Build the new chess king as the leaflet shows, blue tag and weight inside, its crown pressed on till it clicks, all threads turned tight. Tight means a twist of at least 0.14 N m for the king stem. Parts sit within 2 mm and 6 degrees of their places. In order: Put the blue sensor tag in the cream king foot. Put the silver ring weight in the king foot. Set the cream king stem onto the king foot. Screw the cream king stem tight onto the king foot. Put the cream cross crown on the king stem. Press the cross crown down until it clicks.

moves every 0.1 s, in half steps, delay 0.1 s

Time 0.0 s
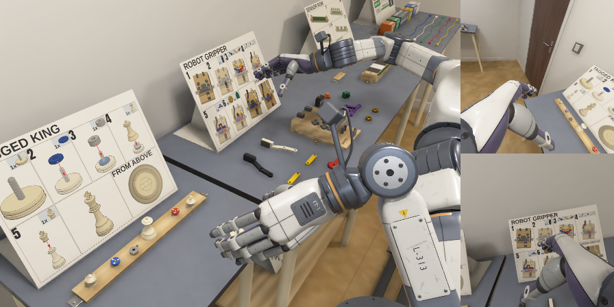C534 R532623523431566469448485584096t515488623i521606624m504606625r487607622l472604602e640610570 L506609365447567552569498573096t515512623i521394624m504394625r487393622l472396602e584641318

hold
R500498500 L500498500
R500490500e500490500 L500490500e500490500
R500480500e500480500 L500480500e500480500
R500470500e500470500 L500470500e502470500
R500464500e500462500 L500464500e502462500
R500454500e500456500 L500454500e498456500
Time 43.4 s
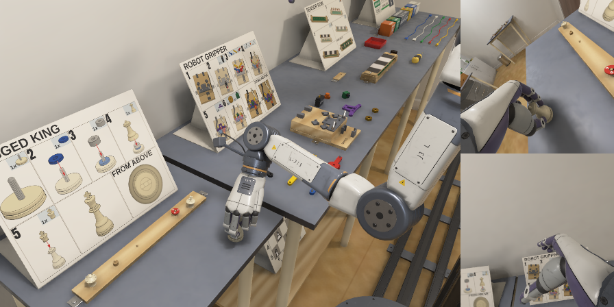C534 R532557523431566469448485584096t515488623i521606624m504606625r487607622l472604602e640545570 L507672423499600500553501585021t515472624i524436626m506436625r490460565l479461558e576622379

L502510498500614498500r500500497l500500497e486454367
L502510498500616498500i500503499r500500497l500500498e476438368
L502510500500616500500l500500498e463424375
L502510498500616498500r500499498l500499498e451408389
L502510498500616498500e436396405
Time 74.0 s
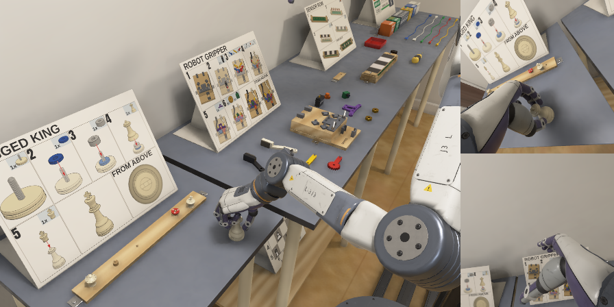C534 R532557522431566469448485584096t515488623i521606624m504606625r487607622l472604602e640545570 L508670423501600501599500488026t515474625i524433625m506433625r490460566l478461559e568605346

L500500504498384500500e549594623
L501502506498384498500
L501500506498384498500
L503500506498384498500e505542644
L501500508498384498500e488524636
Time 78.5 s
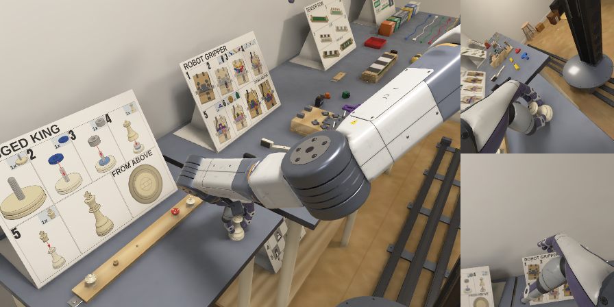C534 R532557523431566469448485584096t515488623i521606624m504606625r487607622l472604602e640545570 L507672424500600502413500452017t516468623i524435624m505437622r490459561l479460555e531584364

L502514496496616500500
L502512496496616500500t500495499m501499502r500499499l500500499
L502512496496608500500
L500512496498568498500
L500512496498528500500
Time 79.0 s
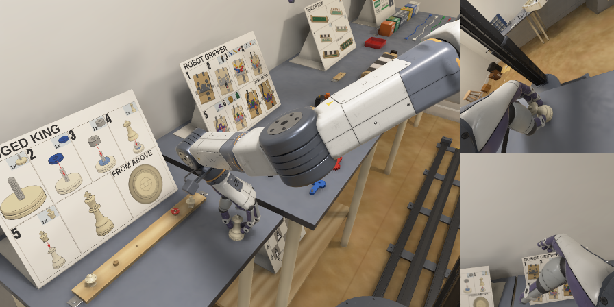C534 R532558523431566469448485584096t515488623i521606624m504606625r487607622l472604602e640545570 L508672424500600501407500536017t517468624i524435624m506437622r490458560l479460554e526584380

L499512494498506500500
hold
hold
L500508496t500497499i499500500m500500501
L500498496t500501500i500499500m500499500
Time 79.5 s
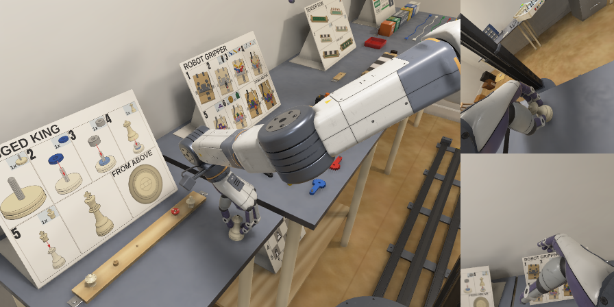C534 R532557523431566469448485584096t515488623i521606624m504606625r487607622l472604602e640545570 L508672424500600501407500538017t516468624i523435624m506437623r490458560l479460554e526584380

L500492496498490500500
L500488496500474500500
L500490498500446500500t500503500r500500501l500500501e504492467
L502494500500414500500t499503501i500500501m500499502r500500502l500500502e510494448
L500498500500392500500t499503501i500499501m500498502l500500503
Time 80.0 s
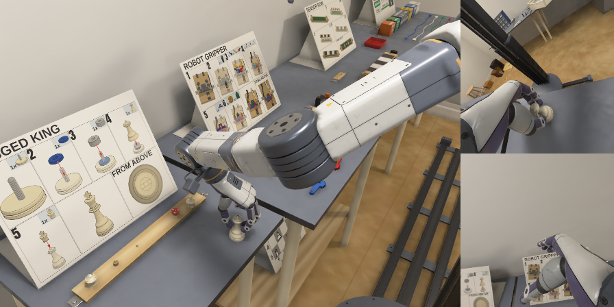C534 R532558523431566469448485584096t515488623i521606624m504606625r487607622l472604602e640545570 L508670424500600500400500504021t516471624i524434625m506436623r490458561l478460555e526583374

L500500498500384500500t499502501m500497502r500500502l500500502
L500500498502384500500i500499500r500500502l500500502
L500500498502384500500e537478407
L500498500502382500500r500500502
L500498500500382502500l500501501
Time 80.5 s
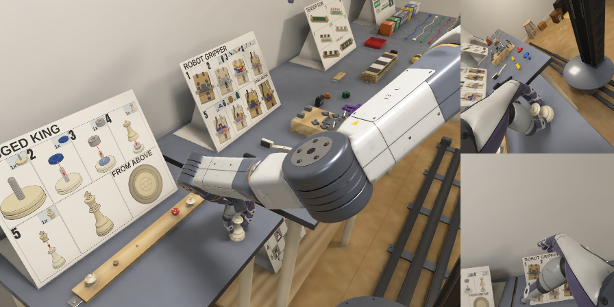C534 R532557522431566469448485584096t515488623i521606624m504606625r487607622l472604602e640545570 L508670423501600499442500418025t515473625i524433625m506433625r490458564l478460558e534580353

L502498502502400502500r500501501
L502498502502422502500e513466458
L500500502502440500500r500501501l501500501
L498500500500446500500
L502502500500450500500
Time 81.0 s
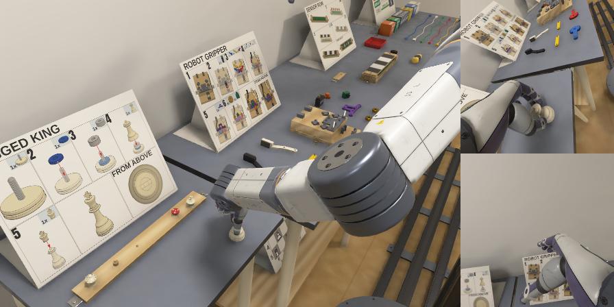C534 R532558523431566469448485584096t515488623i521606624m504606625r487607622l472604602e640545570 L508670423501600499506499400025t515473625i524433625m506433625r490460566l479461560e538573343

L502500500500452502500
L504500502502458500500
L502500502502458500500e528522483
L500500502500458500500
L500500500500458500500
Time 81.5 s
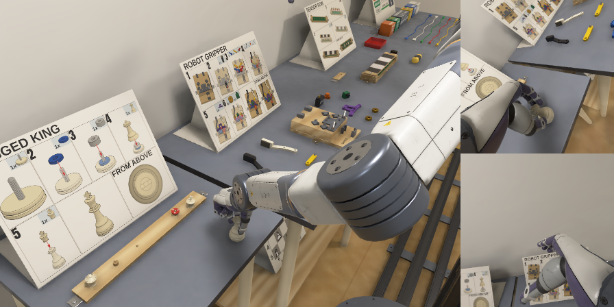C534 R532557523431566469448485584096t515488623i521606624m504606625r487607622l472604602e640545570 L508670424501600500542500409025t515473625i524433625m506433625r490460566l479461560e542574339

L498500500500448500500
L498502500498428500500
L500502502498412502500e581594505
L498500500500396502500
L500500498500388502500
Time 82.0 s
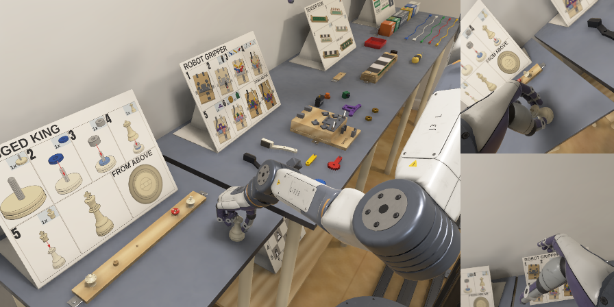C534 R532557523431566469448485584096t515488623i521606624m504606625r487607622l472604602e640545570 L508670424501600500588500452025t515473625i524433625m506433625r490460566l479461560e558592339

L500500500498384500500
L500500502498382500500
L498500504498382500500
L500502504498382500500
L503502506498382498500e519562641
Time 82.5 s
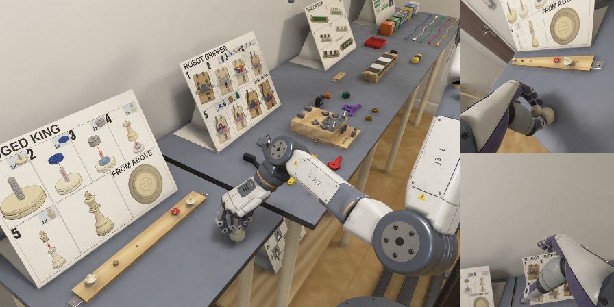C534 R532558523431566469448485584096t515488623i521606624m504606625r487607622l472604602e640545570 L507670423499600501587500549025t515473625i524433625m506433625r490460566l479461560e574617364

L503500506498384498500
L501500506498384498500
L501500506498392498500
L501500508498428498500
L501500506500470498500
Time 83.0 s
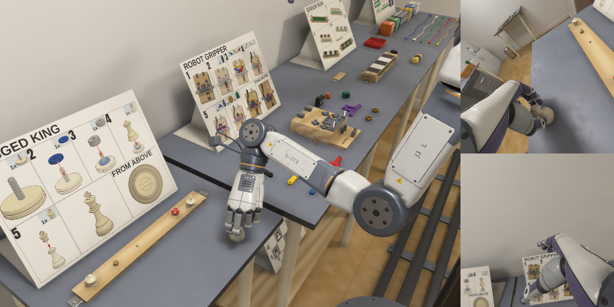C534 R532558523431566469448485584096t515488623i521606624m504606625r487607622l472604602e640545570 L508670423499600500516500599025t515473625i524433625m506433625r490460566l479461560e574624394

Le490496503
hold
hold
hold
L500502504500500500500t500496499
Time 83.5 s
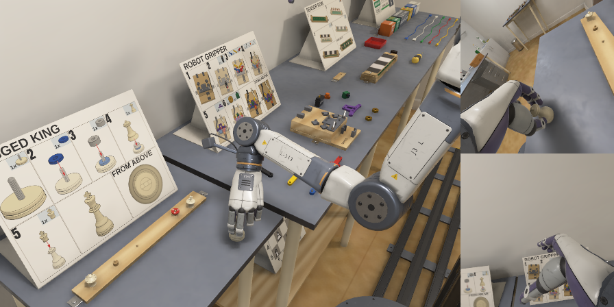C534 R532558522431566469448485584096t515488623i521606624m504606625r487607622l472604602e640545570 L508670423500600500514500599025t515473625i524433625m506433625r490460566l479461560e573623394

L500504504t500489497i500504499m500504499r500500499l500500498
L500510502500508500500t500496499i500501500m500501500r499500500l500501500
L500514500500516500500t501491498i499504499m500504499r500500498l500500498
L500516498500528500500t501487496i499507499m500506498r500500497l500500497
L500518500500540500500t501492498i500504499m500504499l501500497
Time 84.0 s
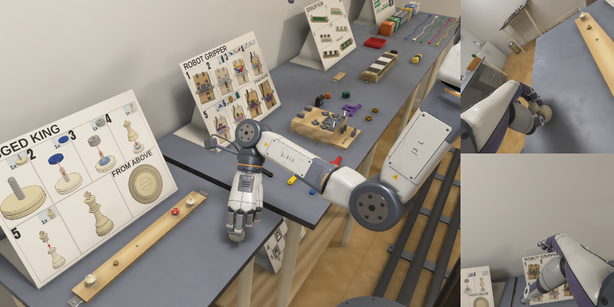C534 R532557523431566469448485584096t515488623i521606624m504606625r487607622l472604602e640545570 L508672424500600500523500597014t516465623i523437624m506435624r490460564l479461558e574623392

L500518500500568500500t500498500i500499500m500501500r500500497l501500498
L500518500500594498500l500499498e506488395
L500516498500610498500r500499498e497474371
L500516498502616498500m501501501e488458364
L500516498502616498500e481442369
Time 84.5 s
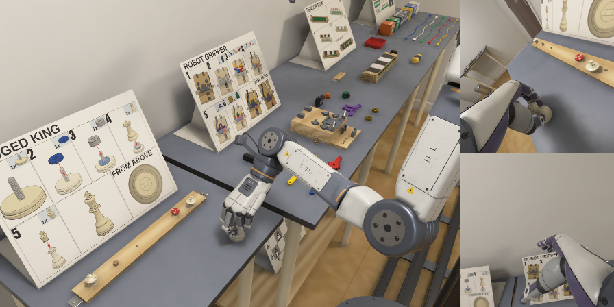C534 R533557523431566469448485584096t515488623i521606624m504606625r487607622l472604602e640545570 L508672424499600499584501554016t516467624i523436624m505436623r490459561l479460555e574619367

L500516498502616498500e467426377
L500516500500616498500e453412389
L500516500500608498500e445408410
L502516498502570498500t498495498m500499501
L504516496502530498500
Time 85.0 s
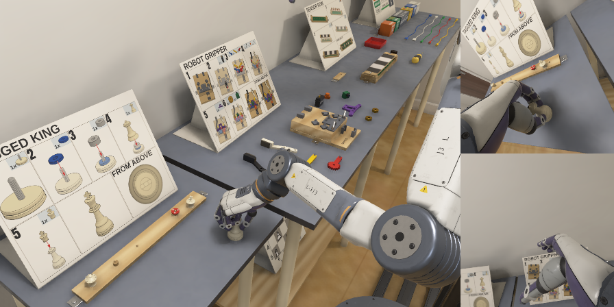C534 R532557522431566469448485584096t515488623i521606624m504606625r487607622l472604602e640545570 L507672424499600499595501469016t518467624i523436625m506436623r490459560l479460555e563599343

hold
Lt496497499i500501500m501499502
Li500502500m501500502l500500501
L502510498t498499500i500501500m500500501
L502500498t500499500i500500499m499500500l500500499
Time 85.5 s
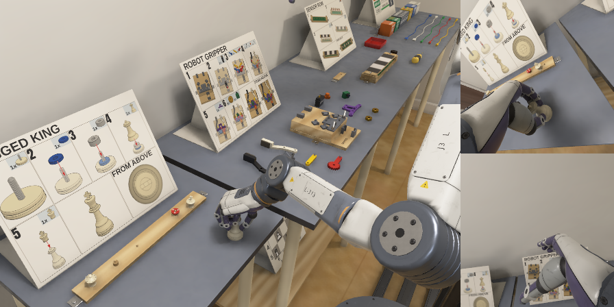C534 R532557523431566469448485584096t515488623i521606624m504606625r487607622l472604602e640545570 L508672424499600500594501467016t518467623i523435625m506435624r490459560l478460555e563599342

L502496498500504496500t500502500i500497500m500498500l500500499
L502498500500508498500t500504500i500495500m500496500
L500500500500510500500t500512501i500491501m500491501r500500502l500500501
L500502500500512500500t499512501m500493501r500501503l501501503
L500502500500510500500t498509501m501495501r500501504
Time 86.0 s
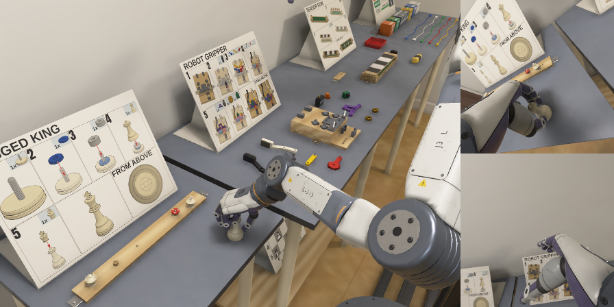C534 R532557523431566469448485584096t515488623i521606624m504606625r487607622l472604602e640545570 L508672424500600500592500461034t517476624i523427625m505427624r490459562l478460556e561596341

L500508500t498505501i500498500m501498501l501501503
L500512500r500500502l500500502
L500510500m500499500r500500502l500500502
hold
hold
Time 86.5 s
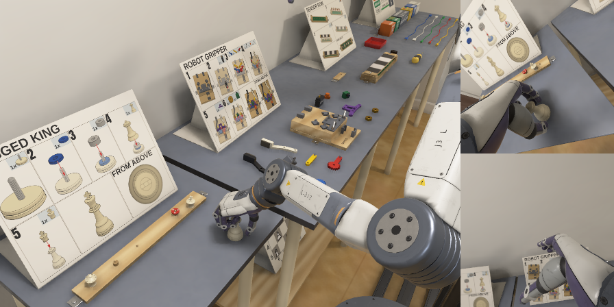C534 R532557523431566469448485584096t515488623i521606624m504606625r487607622l472604602e640545570 L508673424500600500591500459041t515481625i523425625m506425625r490460566l479461559e561597341

hold
hold
hold
L500502498
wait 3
L498498500t500487499i500511500m500511500
hold
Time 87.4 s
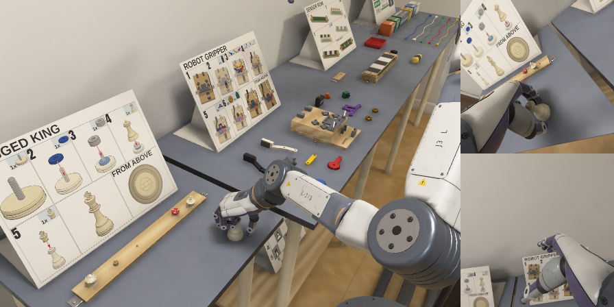C534 R532558523431566469448485584096t515488623i521606624m504606625r487607622l472604602e640545570 L508674423500600500591500459037t515479625i523427625m506427625r490460566l479461559e561596341

Lt500492500i500511500m500511500
L498500500t500492498i500503499m500502499r500500499
Lt502479493i499507497m500507496r500500497l500500498
Lt503468487i498511495m499511494
Lt503471488i498513495m499514493r500500497l501500497
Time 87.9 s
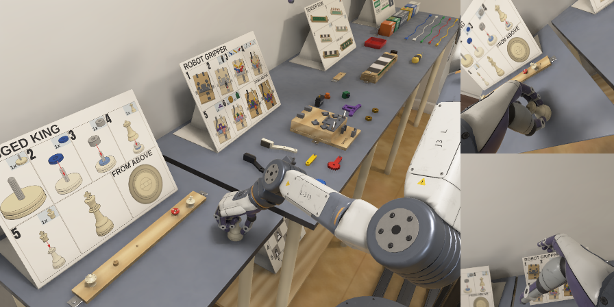C534 R532558523431566469448485584096t515488623i521606624m504606625r487607622l472604602e640545570 L507673423500600500591500459022t515469624i524434625m506432625r491460564l479461558e561596341

L500502500502502500500t503472489i498516495m499517493r500500497
L502510500502508500500l501499498
L504516498500516498500r500500497l500500498
L505524495498520498500t503472488l500500498
L507530495498520498500r499500497l500500498
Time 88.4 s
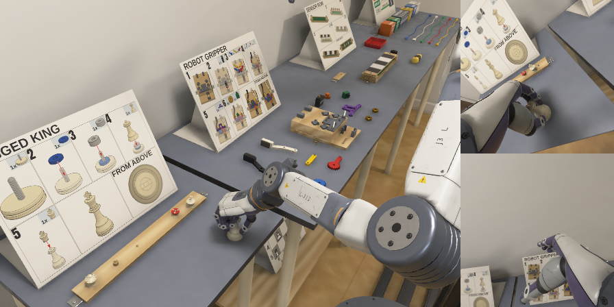C534 R532557523431566469448485584096t515488623i521606624m504606625r487607622l472604602e640545570 L507673424499600501588501452021t516469624i524434625m505433625r491460560l479460555e560595341

L509536495500520498500t503470488m501515495l500499498
L511542493500522496500
L513548492497522494500t502470488r500499498l500499498
L515554492497524494500
L517556492495544493500
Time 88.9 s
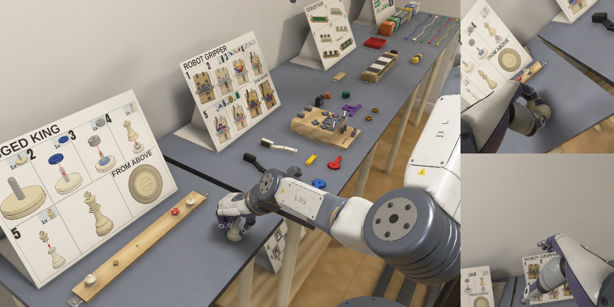C534 R533557522431565469448485584096t515488623i521606624m504606625r487607622l472604602e640545570 L507674423497600502577503436022t516470624i524434625m505432624r490459557l478459552e556590339

L517556492495564493500i498515495r500498499l500499499
L515556488495562493500
L514556486495546493500
L517556488495536493500e463484525
L519556488493536493500e459484531
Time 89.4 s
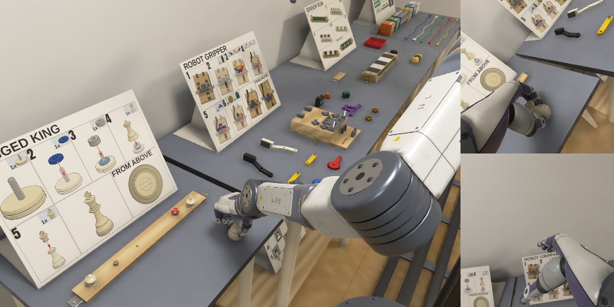C534 R533557523431565469448485584096t515488623i521606624m504606625r487607622l472604602e640545570 L508674424498600503544504410023t518471624i524434624m505432624r490458556l478458551e542577341

L519556488493534495500e456482537
L518556486491530495500e460484537
L516556484491526495500e473498531
L518558484491524493500e491520523
L518556486491524493500e506532513
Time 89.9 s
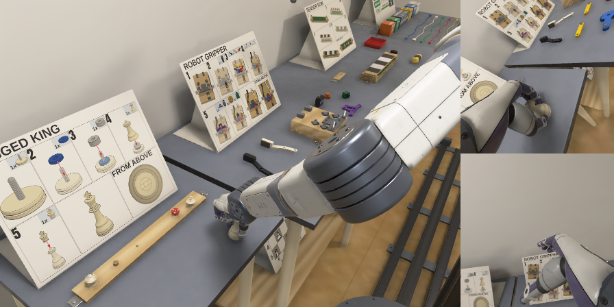C534 R534557523431565469448485584096t515488623i521606624m504606625r487607622l472604602e640545570 L507675424497600503523504403023t522470623i524432624m505433624r490458556l478458551e535570345

L520556486493526493500e511540511
L520558486493526495500e513542511
L520558486493526495500
L520556486491524493500
hold
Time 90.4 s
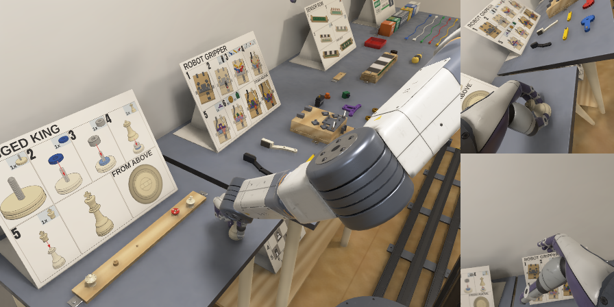C534 R533557523431565469448485584096t515488623i521606624m504606625r487607622l472604602e640545570 L508675424498600503506503400023t524470623i524432625m504433624r490458556l478458551e537574345

L518556486493510495500
hold
hold
L511540491493486495500t498473490i497516496m501514495
L507526493493470495500t498488497i499507499m501506499
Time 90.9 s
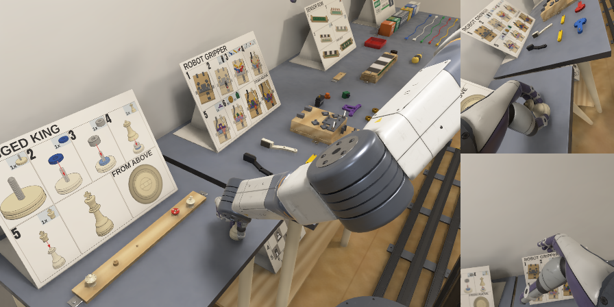C534 R533557523431565469448485584096t515488623i521606624m504606625r487607622l472604602e640545570 L508675424498600502507503400023t523470623i524431625m504432624r490458556l478458551e537574345

L504514498495470495500t501501500i500499500m500501500
L498504500498480496500t502503500i500497500m500499500
L498502500498490498500t503504500i500495500m499496500
L498500500t499508500i500494500m500493500r500502502l500501501
Lt495509501i499494500m501491501r500502506l501502505
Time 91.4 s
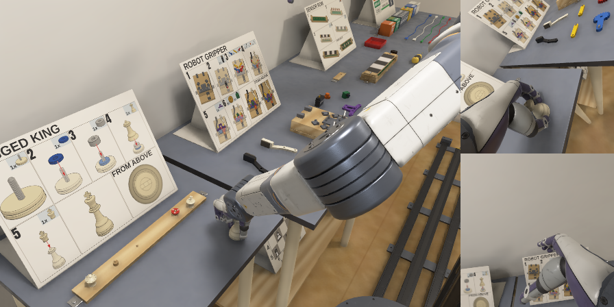C534 R532557523431566469448485584096t515488623i521606624m504606625r487607622l472604602e640545570 L508675423500600500523500403033t523475623i525426625m504429624r490458556l478458551e534569346

L502498502t494506501i499497500m502491501r500501505l500501504
L500498502t495503501m502492502r500500503l500501503
Lt497501500m502494502r500500502l501502503
Lm502494502r500500502l501502503
Lt499500500i499502501r500500502
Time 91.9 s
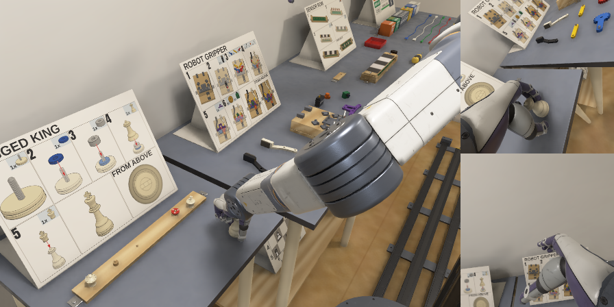C534 R532557523431566469448485584096t515488623i521606624m504606625r487607622l472604602e640545570 L508674424500600500522500403044t516482624i524421625m507424625r490460562l479462557e534569346

Lr500500502l500500502
L500500504r500500502
L501494512i499503500m500495502r500500502l500499501
L502492518500494500500i499504499r500500502l500499501
L502494514500484500500m499498501
